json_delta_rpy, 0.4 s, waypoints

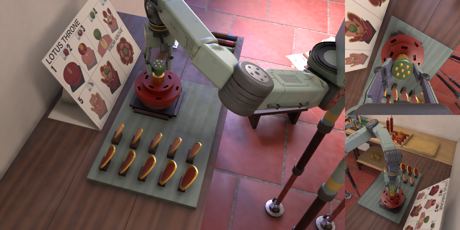R 713 -3 185, 0 0 -100, -90 -44 0, 49. Base. Camera 486 835 971, 13 -63 -76, -97 -26 5

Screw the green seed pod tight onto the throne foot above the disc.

{"arm": {"position": {"x": 0.5, "y": 0.2, "z": -2.2}, "rotation": {"roll": 0.0, "pitch": 0.0, "yaw": -40.6}, "grip": 0.33}, "base": {"forward": 0.3, "left": -0.1, "turn_left": 0.0}}
